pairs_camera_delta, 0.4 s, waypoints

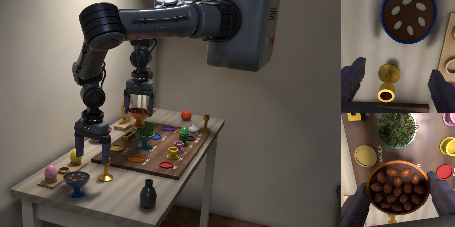R -123 -7 1481, -6 95 30, 98 11 -15, 83. L -258 142 1273, -6 95 30, -89 -19 41, 94. Base. Camera 634, 7 -95 -30

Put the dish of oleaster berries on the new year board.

R: position x=-4 y=+84 z=-28 rotation rx=-0.4 ry=+0.3 rz=+0.2 grip=-4 | L: position x=-36 y=+30 z=-56 rotation rx=-0.2 ry=-0.9 rz=+0.0 | base forward=+0 left=+0 turn_left=+0.0
